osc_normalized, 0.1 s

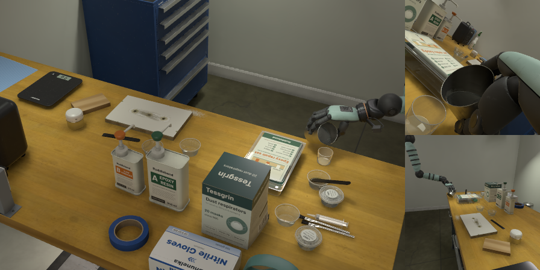R 418 -224 77, 20 -45 -87, 29 -82 49, 62, tips 15 10 124, 24 86 126, 5 89 125, -15 89 122, -35 81 109. Base. Camera 1783 -21 1093, -72 -34 -61, -43 90 1

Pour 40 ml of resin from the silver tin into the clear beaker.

[0.000, -0.001, -0.006, -0.027, 0.037, -0.004, 0.01, 0.000, 0.000, 0.000, 0.000, 0.000, 0.000, 0.000, 0.000, 0.000, 0.000, 0.000, 0.000, 0.000, 0.000, 0.000, 0.000, 0.000, 0.000]
